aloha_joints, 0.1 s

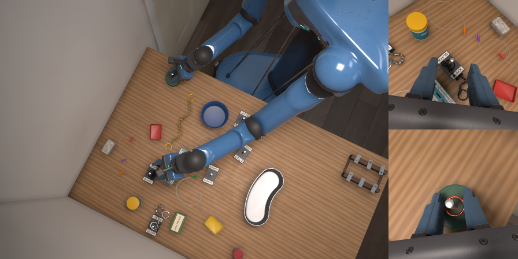R joints -24 -6 121 -21 -84 -149, 489 -116 35, 60 -11 -79, -18 -98 0, 31. L joints 8 27 101 13 -89 165, 688 252 166, 64 -13 -75, -20 -98 0, 46. Torso joints 590. Base. Camera 564 356 1526, -5 -14 -99, -92 39 -1
[0.139, 0.469, 1.770, 0.219, -1.552, 2.877, 0.49, -0.424, -0.103, 2.116, -0.360, -1.458, -2.596, 0.33, 0.590, 0.000, 0.000, 0.000]

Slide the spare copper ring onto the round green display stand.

[0.139, 0.468, 1.770, 0.219, -1.552, 2.877, 0.49, -0.423, -0.103, 2.114, -0.359, -1.456, -2.596, 0.57, 0.590, 0.000, 0.000, 0.000]
